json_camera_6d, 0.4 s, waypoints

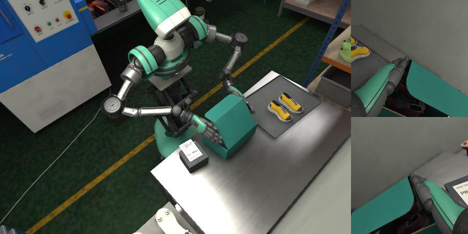R 219 33 1208, 93 -5 36, 25 79 -55, 28, tips 54 105 73, 26 143 97, 4 154 102, -18 145 97, -40 123 85. L 317 -39 1252, -33 92 -22, -93 -28 25, 29, tips 54 -104 75, 27 -143 97, 4 -153 102, -18 -144 98, -40 -123 85. Base. Camera 2065, -10 -60 -79
{"right": {"position": [0.219, 0.033, 1.208], "rotation": [0.258, -0.605, -0.753, 0.251, 0.795, -0.552], "gripper": 0.028, "thumb": [0.054, 0.105, 0.073], "index": [0.026, 0.143, 0.097], "middle": [0.004, 0.154, 0.102], "ring": [-0.018, 0.145, 0.097], "little": [-0.040, 0.123, 0.085]}, "left": {"position": [0.317, -0.039, 1.252], "rotation": [-0.174, -0.287, -0.942, -0.927, -0.276, 0.255], "gripper": 0.029, "thumb": [0.054, -0.104, 0.075], "index": [0.027, -0.143, 0.097], "middle": [0.004, -0.153, 0.102], "ring": [-0.018, -0.144, 0.098], "little": [-0.040, -0.123, 0.085]}, "base": [0.000, 0.000, 0.000]}

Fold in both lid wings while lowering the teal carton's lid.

{"right": {"position": [0.194, 0.051, 1.241], "rotation": [0.451, -0.728, -0.517, 0.371, 0.679, -0.633], "gripper": 0.034, "thumb": [0.057, 0.100, 0.079], "index": [0.027, 0.144, 0.096], "middle": [0.004, 0.154, 0.102], "ring": [-0.018, 0.146, 0.096], "little": [-0.040, 0.125, 0.083]}, "left": {"position": [0.316, -0.041, 1.298], "rotation": [-0.417, -0.070, -0.906, -0.851, -0.321, 0.416], "gripper": 0.033, "thumb": [0.056, -0.099, 0.080], "index": [0.027, -0.142, 0.098], "middle": [0.004, -0.153, 0.101], "ring": [-0.018, -0.144, 0.097], "little": [-0.040, -0.122, 0.085]}, "base": [0.000, 0.000, 0.000]}
